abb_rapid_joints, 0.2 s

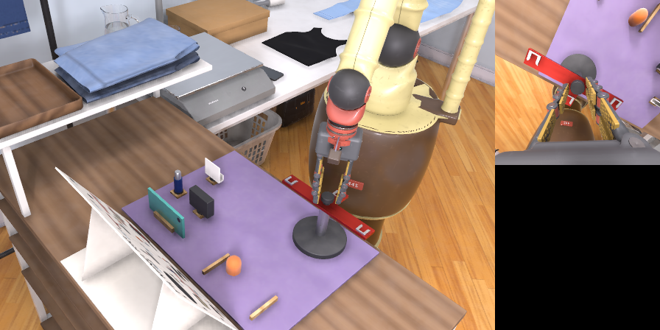R joints 3 -1 36 109 1 35 166, 466 -18 980, 0 1 -100, 18 -98 -1, 38. Torso joints 259. Camera 1341 134 1741, -72 -30 -62, -42 91 5
MoveAbsJ [2.7,-1.1,36.4,109.2,0.7,35.3,166.3], vmax, fine, tool0;
g_MoveTo 37.6;
Set_torso [258.9];

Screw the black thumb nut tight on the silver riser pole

MoveAbsJ [2.6,-0.9,36.3,109.0,0.5,35.6,149.3], vmax, fine, tool0;
